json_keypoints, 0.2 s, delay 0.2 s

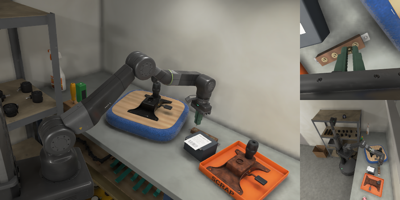R 769 -12 1022, 0 0 -100, 0 100 0, 10. Base. Camera -21 -822 1711, 45 76 -47, 88 -46 9
{"arm": {"points": [768.7, -11.9, 1142.1, 769.1, -26.7, 1022.1, 769.1, 2.9, 1022.1]}, "base": [0.0, 0.0, 0.000]}

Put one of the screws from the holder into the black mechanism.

{"arm": {"points": [693.6, 37.5, 1173.2, 694.4, 23.4, 1053.3, 692.4, 50.6, 1053.2]}, "base": [-0.1, 0.0, 0.000]}
